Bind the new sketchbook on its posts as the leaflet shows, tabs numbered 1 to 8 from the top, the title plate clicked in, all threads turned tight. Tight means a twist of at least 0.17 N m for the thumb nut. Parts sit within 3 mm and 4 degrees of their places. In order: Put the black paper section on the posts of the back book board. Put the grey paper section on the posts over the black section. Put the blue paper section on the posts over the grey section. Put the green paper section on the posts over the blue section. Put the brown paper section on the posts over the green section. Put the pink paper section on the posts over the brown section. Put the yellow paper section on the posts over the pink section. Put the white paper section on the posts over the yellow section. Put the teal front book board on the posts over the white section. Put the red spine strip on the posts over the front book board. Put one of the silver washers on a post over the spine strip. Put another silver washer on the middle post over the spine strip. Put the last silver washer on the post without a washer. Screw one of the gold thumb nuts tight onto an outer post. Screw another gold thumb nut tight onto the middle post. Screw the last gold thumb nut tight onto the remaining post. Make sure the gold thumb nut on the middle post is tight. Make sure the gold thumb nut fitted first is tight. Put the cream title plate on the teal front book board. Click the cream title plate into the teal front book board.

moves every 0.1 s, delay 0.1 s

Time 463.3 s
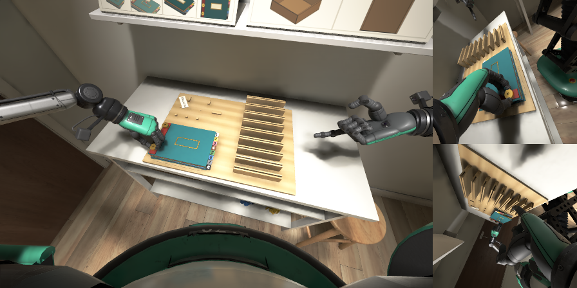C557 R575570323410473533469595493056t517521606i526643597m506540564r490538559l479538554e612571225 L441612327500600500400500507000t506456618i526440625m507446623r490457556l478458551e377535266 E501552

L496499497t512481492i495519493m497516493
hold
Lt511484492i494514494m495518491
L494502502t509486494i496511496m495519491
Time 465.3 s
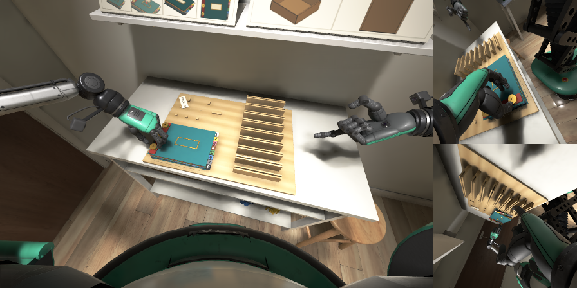C557 R575570324410473533469595494056t517521606i526643597m506540564r490538559l479538554e612571226 L442607326499600499401499515034t515478624i524430625m506429626r490460564l478460558e377534267 E501552

Lr500500502
hold
Ll501501501
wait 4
L498500500
L496501500501500499500
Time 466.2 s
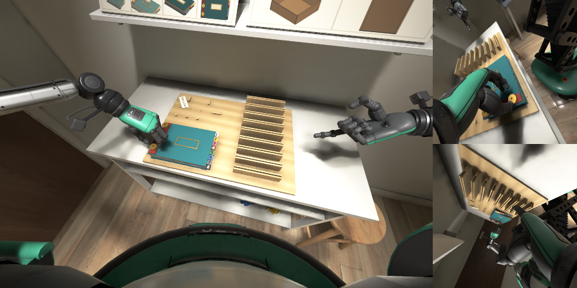C557 R575570324410473533469595494056t517521606i526643597m506540564r490538559l479538554e612571226 L442607326499600499401499515033t515477624i524430625m506429626r490460566l479461560e377534267 E501552

L495502500
L495502500501500499500
hold
hold
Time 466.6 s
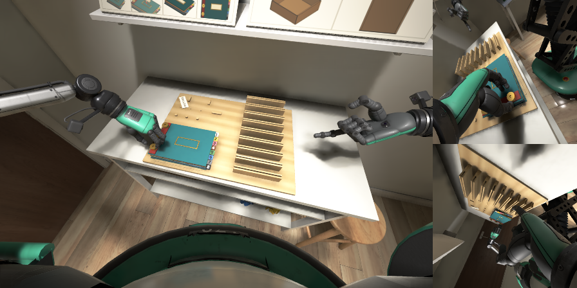C557 R575570324410473533469595494056t517521606i526643597m506540564r490538559l479538554e612571226 L440608326501600501401500514033t515477624i524430625m506429626r490460566l479461560e376534265 E501552

L500500500
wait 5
L500504499
L500508499501500501500
L500510499
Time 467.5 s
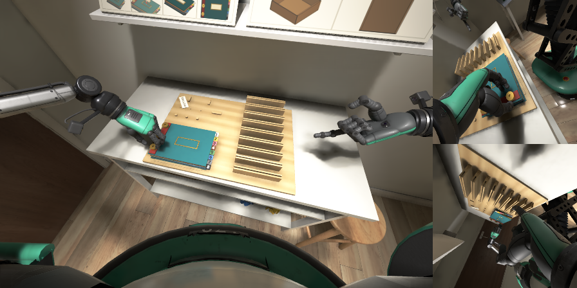C557 R575570324410473533469595494056t517521606i526643597m506540564r490538559l479538554e612571226 L440610326500600501401500515033t515477624i524430625m506429626r490460566l479461560e376534266 E501552

L501508499500500500500
L500505499
hold
hold
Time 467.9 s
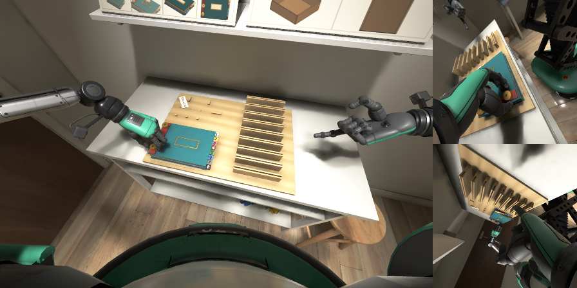C557 R575570324410473533469595494056t517521606i526643597m506540564r490538559l479538554e612571226 L440612326500600501401500515033t515477624i524430625m506429626r490460566l479461560e377535266 E501552

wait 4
L500495500t500498500i500501500m500502499
L500490500t501489498i499506499m500506498r500500498l500500499
L500486501t500497500i500502500m500502500r500500499l500499500
L501486502500498500500t500502501i500499501m500499501r500500501l500500501
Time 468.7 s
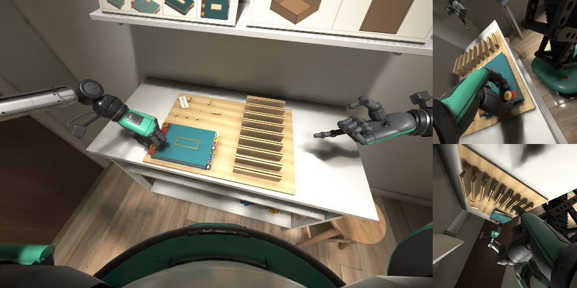C557 R575570324410473533469595494056t517521606i526643597m506540564r490538559l479538554e612571226 L440610326500600501401500515023t515471623i523433625m506433624r490460565l479461559e376534265 E501552

L502491506500492500500i501497501r500500501l500500501
L502497510500487500500
L503500513500484500500t500501500
L504501515500482500500
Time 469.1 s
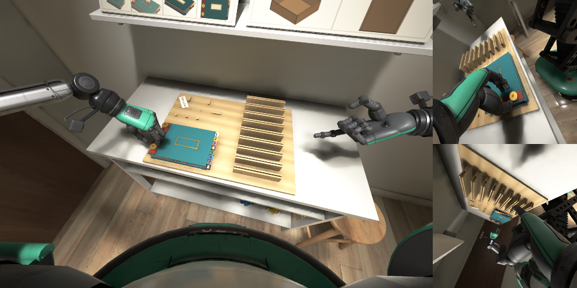C557 R575570324410473533469595494056t517521606i526643597m506540564r490538559l479538554e612571226 L440607329500600501400500501030t515476625i524431626m506431626r490460566l479461560e376534265 E501552

L504501516500481500500
L504501516500481500500
L504501515500482500500e500496501
L503501512501484500500e501497502
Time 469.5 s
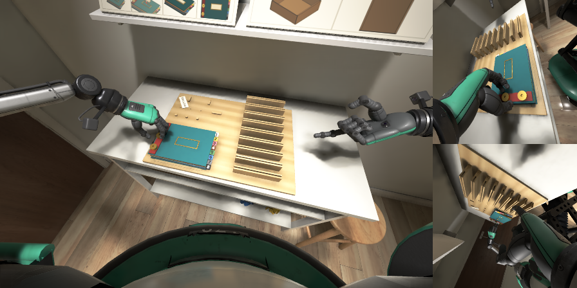C557 R575570324410473533469595494056t517521606i526643597m506540564r490538559l479538554e612571226 L442607336500600500403500474030t515476625i524431626m506431626r490460566l479461560e376534265 E501552

L502505508501490500500e501499502
L501510503500495500500
L501512501500498500500
L500511500
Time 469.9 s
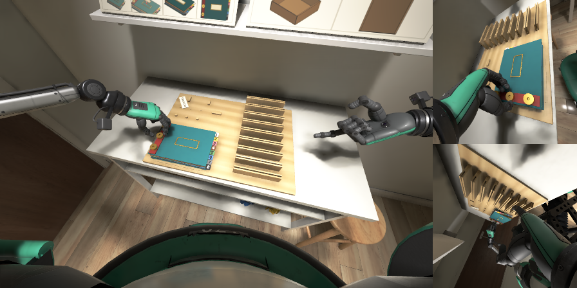C557 R575570324410473533469595494056t517521606i526643597m506540564r490538559l479538554e612571226 L443610339500600500408500462030t515476625i524431626m506431626r490460566l479461560e377534267 E501552

L500507500
hold
hold
hold
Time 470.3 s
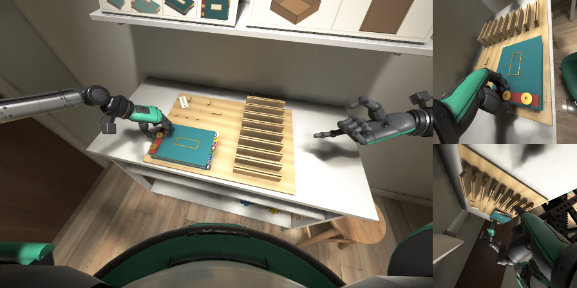C557 R575570324410473533469595494056t517521606i526643597m506540564r490538559l479538554e612571226 L443613339500600501408500462030t515476625i524431626m506431626r490460566l479461560e377535267 E501552

hold
hold
L499499501
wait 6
Lt500494500i500507500m500506500
hold
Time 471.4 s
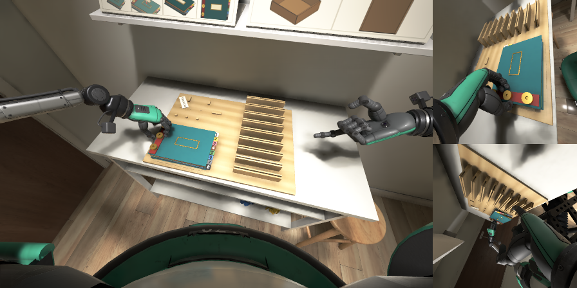C557 R575570324410473533469595494056t517521606i526643597m506540564r490538559l479538554e612571226 L443613339500600501408500462027t515475625i524432626m506432626r490460566l479461560e377535267 E501552

Lt500495500i500507500m500506500
Lt500500499i500507500m500506500
Li500503499m500503499
Lt501485496i498508497m500506497r500500499l500500499
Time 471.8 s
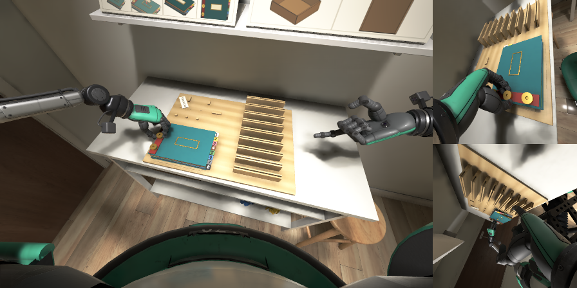C557 R575570324410473533469595494056t517521606i526643597m506540564r490538559l479538554e612571226 L443612339500600501408500462019t515473624i525439626m506438626r490460566l479461560e377535267 E501552

Lt503469489i497514494m499512493r500500497l500500497
Lt505460482i496519492m499517491l501500497
L500499500500506500500t504462482r500500497
L500499500500516500500i496520491m500518491r500500497l501499497
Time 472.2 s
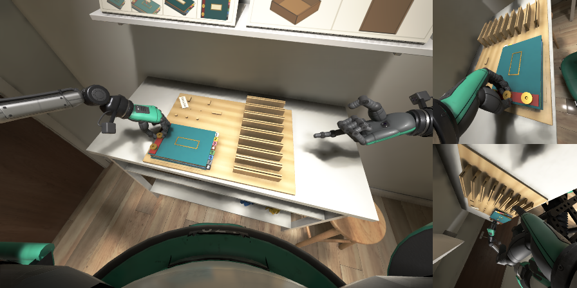C557 R575570324410473533469595494056t517521606i526643597m506540564r490538559l479538554e612571226 L443613339500600500407500464015t516469624i523439626m505439625r490460563l479461557e377535267 E501552

L500499501500519499500r500500497
L500499501500512499500t502464483i498521491r500500497l500500498
L500499500500511500500m499516492r500500497l500500498
L500499499500520500500
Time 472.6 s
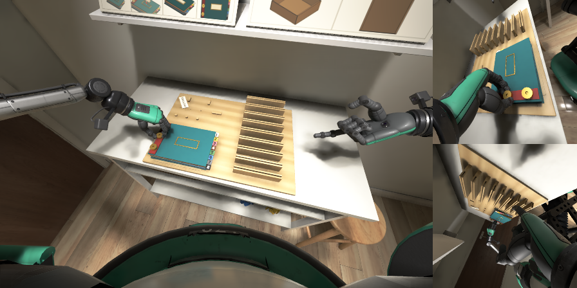C557 R575570324410473533469595493056t517521606i526643597m506540564r490538559l479538554e612571226 L443613339500600501401500485014t520469624i525439626m507440625r490460559l479460554e379536271 E501552

L500499499500521500500t497464483r500499498l500499498
L500499499500512500500
hold
Lt493465483i494520492r499499499l500499499
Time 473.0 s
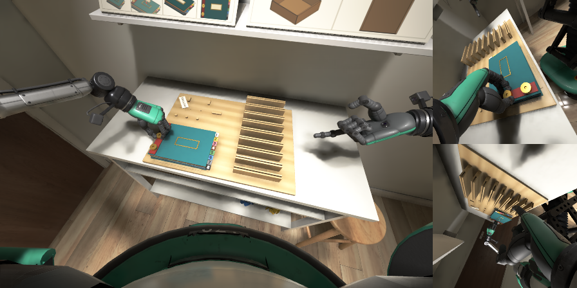C557 R575570324410473533469595493056t517521606i526643597m506540564r490538559l479538554e612571226 L443613339500600501400500504012t522467624i526440625m506440625r491459558l479459552e382538274 E501552

hold
hold
Lt493466483r500499499
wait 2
L500499500500510500500t492466483r500499499e505498508
L500499500500519500500
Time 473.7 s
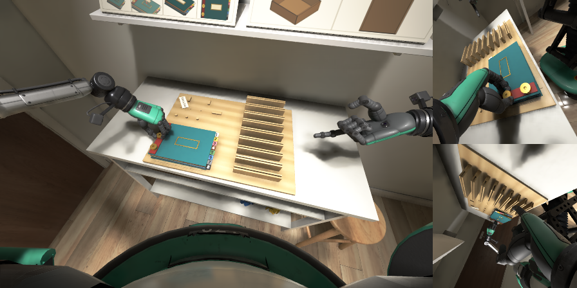C557 R575570324410473533469595494056t517521606i526643597m506540564r490538559l479538554e612571226 L443613339500600500400500503013t521467624i524439626m506440625r490458556l478458551e382538274 E501552

L500499500500523500500
L501499499500522500500t493466484
L500499498500514500500
L500499498
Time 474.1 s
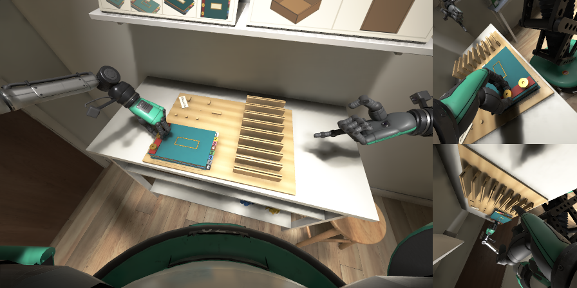C557 R575570323410473533469595493056t517521606i526643597m506540564r490538559l479538554e612571225 L443612339501600501406500534014t517468624i524438626m506440625r490457556l478458551e387538280 E501552

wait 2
Lt496474489i497518493m500511494
Lt498491497i499506498m500504498
Lt500501500i500499500m500499500
Lt500501500i500499500m500498500
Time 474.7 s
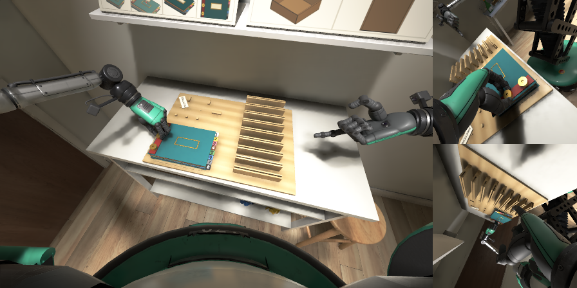C557 R575570324410473533469595493056t517521606i526643597m506540564r490538559l479538554e612571225 L443612339501600501407500536015t517469624i524437626m505440625r490457556l478458551e387538280 E501552

Lt499501500i500499500m500497500
Lt499501500i499498500m500498500
Lt499504500i499494500m500495500r500501501l500501501
Lt498506500i500495499m501493500r500501502l500502504
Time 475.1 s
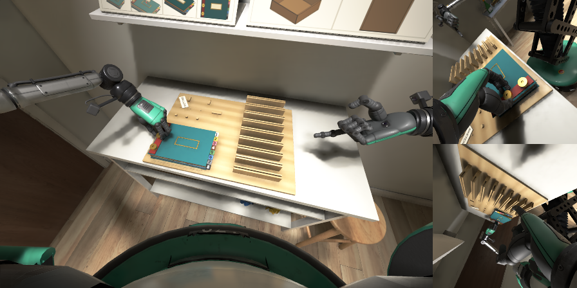C557 R575570324410473533469595494056t517521606i526643597m506540564r490538559l479538554e612571226 L443612339501600501407500536021t517471624i524435626m505437625r490457556l478458551e387538281 E501552

Lt498504500i500498499r500502506l500501503
Lt499501500m501498500r500501504l501501505
Lt499499500
Lm500501500r500502503l501501504
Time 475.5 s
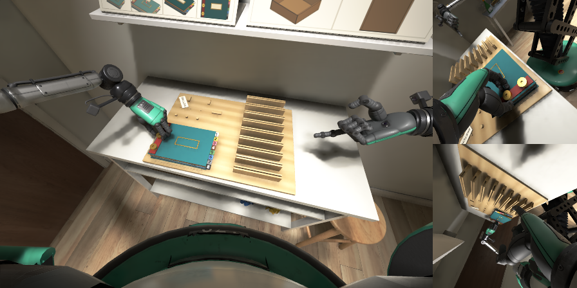C557 R575570324410473533469595494056t517521606i526643597m506540564r490538559l479538554e612571226 L443612339500600501407500536030t516476624i524431625m506431625r490459561l478460556e387538281 E501552

Lr500502503l500500502
Lr500501503l500500502
hold
Lr500499501
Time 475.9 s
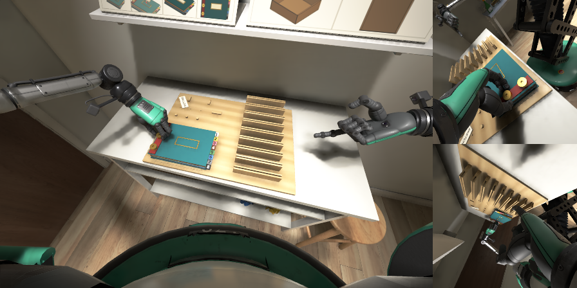C557 R575570324410473533469595494056t517521606i526643597m506540564r490538559l479538554e612571226 L443612339500600501407500536029t515475624i524431625m506431625r490460565l479461560e387538281 E501552

Lr500499501
Lr500499501
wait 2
L500495500t500501500m500499500
L500490500
L500486500
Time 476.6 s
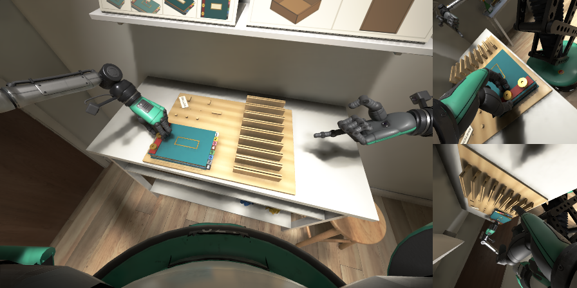C557 R575570324410473533469595494056t517521606i526643597m506540564r490538559l479538554e612571226 L443611339500600501407500536030t515476624i524431625m506431625r490460566l479461560e386538280 E501552

L500485500500499500500
L501490503500494500500
L501496506500489500500e497495497
L502500508500485500500
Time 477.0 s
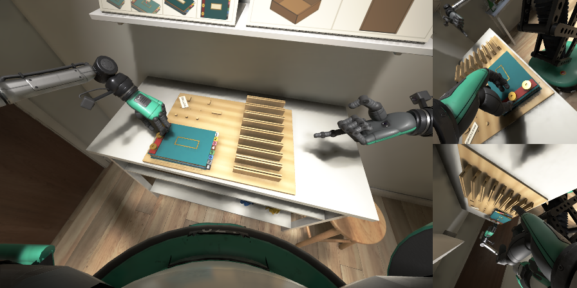C557 R575570324410473533469595494056t517521606i526643597m506540564r490538559l479538554e612571226 L443607340500600501404500528030t515476624i524431625m506430625r490460566l479461560e385536279 E501552

L503500510500483500500
L503501510500482500500
L502501511500481500500
L502501511500481500500
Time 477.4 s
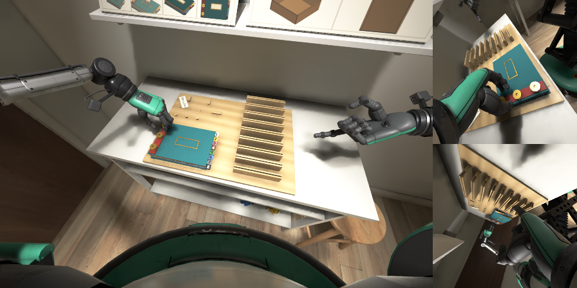C557 R575570324410473533469595494056t517521606i526643597m506540564r490538559l479538554e612571226 L444607345500600500400500502030t515476624i524431625m506430625r490460566l479461560e384536277 E501552

L503501510500481500500
L503500510501481500500
L503500510501482500500e498494498
L502500509501484500500
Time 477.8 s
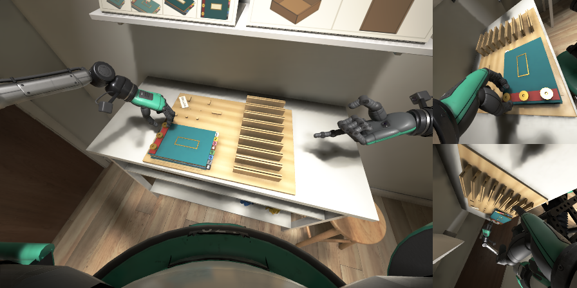C557 R575570324410473533469595494056t517521606i526643597m506540564r490538559l479538554e612571226 L445607349500600501403500475030t515476624i524431625m506430625r490460566l479461560e383535276 E501552

L502501507500486500500
L501506504500491500500
L500510502501495500500
L500512501
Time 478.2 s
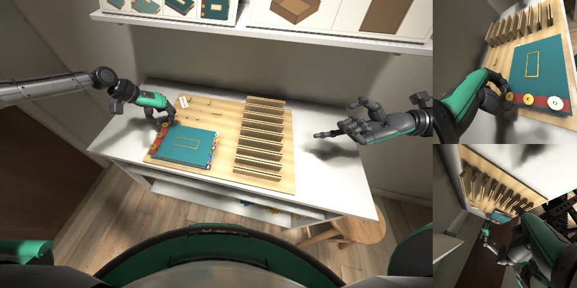C557 R575570324410473533469595494056t517521606i526643597m506540564r490538559l479538554e612571226 L446610351500600501408501461030t515476624i524431625m506430625r490460566l479461560e383535276 E501552

L500511500500500500500
L500506500
hold
hold
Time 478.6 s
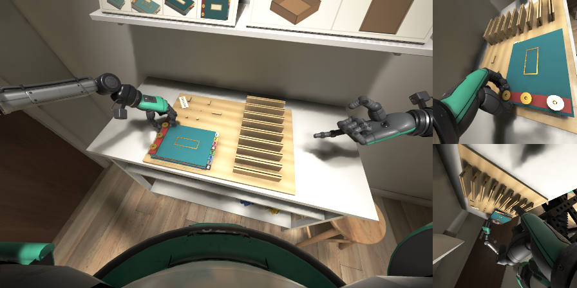C557 R575570324410473533469595494056t517521606i526643597m506540564r490538559l479538554e612571226 L446613351500600501408501461030t515476624i524431625m506430625r490460566l479461560e383536277 E501552

hold
hold
L500500500
hold
hold
hold
L500499501
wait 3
Lt500495500i500505500m500505500
hold
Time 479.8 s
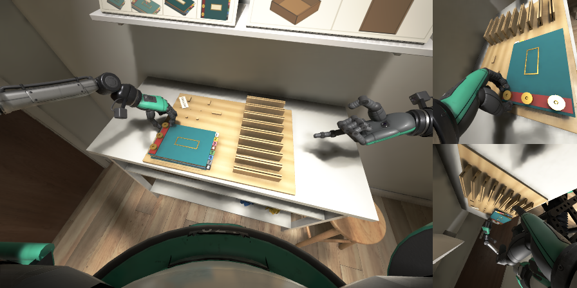C557 R575570324410473533469595494056t517521606i526643597m506540564r490538559l479538554e612571226 L446613352500600501408501461030t515476624i524431625m506431625r490460566l479461560e383536277 E501552

Lt500495500i500505500m500505500
Lt500496500i500505500m500505500
Lt500501500i500505500m500505500
Li500501500m500505500
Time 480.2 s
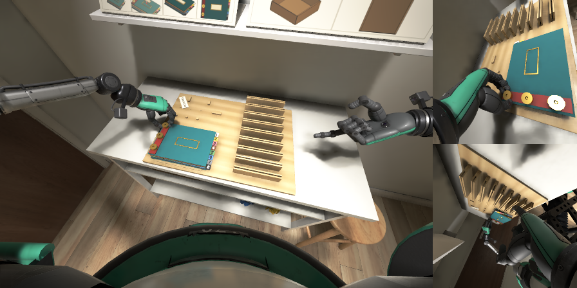C557 R575570324410473533469595494056t517521606i526643597m506540564r490538559l479538554e612571226 L446613352500600501408501461019t515471625i524437626m506437625r490460566l479461560e383536277 E501552

Lt501491498i499505499m500503499
L499500499t503475492i498511496m500508496r500500498l500500498
Lt503470489i498514495m499511494r500500497l501500497
Li498514494
L500500500500506500500i497516494m499513494r500500497l501499497
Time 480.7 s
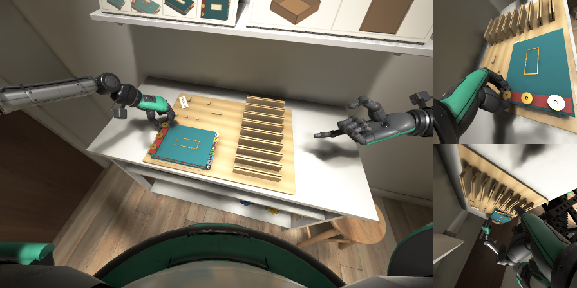C557 R575570324410473533469595494056t517521606i526643597m506540564r490538559l479538554e612571226 L445613352500600501408501461015t514469624i525439626m506439625r490460563l479461557e383536277 E501552

L500499500500516500500r500500497
L500499500500519500500t504473489l500500498
L500499500500512500500t503472489r500500497l500500498
L500499500500511500500
